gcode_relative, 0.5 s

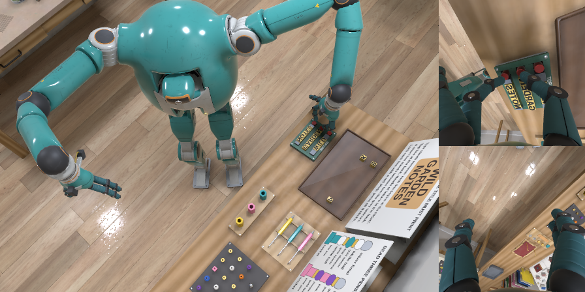R 529 -228 339, 0 0 -100, 0 100 0, 126, tips 0 -75 146, 12 74 147, -12 74 147. L 169 506 55, -12 -12 -99, 89 43 -16, 67, tips 0 22 146, 12 -104 128, -12 -19 147. Base. Camera 910 274 1361, -45 -11 -89, 0 99 -12

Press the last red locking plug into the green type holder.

T2 G91 G1 X-24.6 Y-26.8 Z-7.5 A0.0 B0.0 C0.0 S65.3
T2 M100 (thumb) 0.0 -0.9 -0.3
